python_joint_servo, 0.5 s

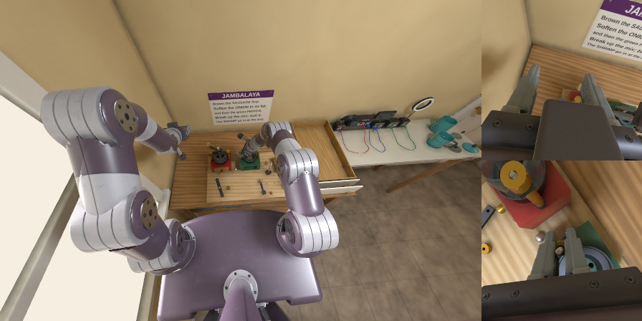R joints -3 70 25 57 65 28 61, 576 -62 993, 22 45 -87, 90 -44 0, 15. L joints 3 10 28 119 0 -32 0, 535 216 1297, 82 5 -57, 6 -100 0, 60. Torso joints 979. Base. Camera 11 -6 1840, 52 -5 -85, -10 -100 0
right.servo_j([-0.057, 1.224, 0.429, 0.987, 1.138, 0.497, 1.065])
right.gripper.move(0.015)
left.servo_j([0.056, 0.181, 0.487, 2.076, 0.002, -0.566, -0.002])
left.gripper.move(0.060)
torso.move(0.979)
base.move(0.000, 0.000, 0.000)

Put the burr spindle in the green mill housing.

right.servo_j([-0.057, 1.213, 0.434, 0.994, 1.142, 0.496, 1.060])
right.gripper.move(0.030)
left.servo_j([0.056, 0.179, 0.487, 2.078, 0.002, -0.567, -0.002])
